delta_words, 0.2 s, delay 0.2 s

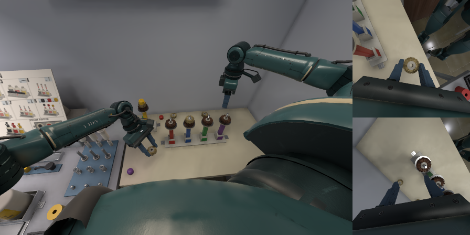R 231 386 470, 6 100 -2, -36 0 -93, 66. L -108 498 277, 41 88 -25, -51 -1 -86, 39. Base. Head -31 47. Camera 621, 0 73 68, 100 0 0

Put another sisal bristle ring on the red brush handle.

R left 1 down 45 away 81 tipaway 7 cw 5 tipleft 16 L right 42 up 75 away 59 tipaway 1 ccw 26 close 12 B500500500
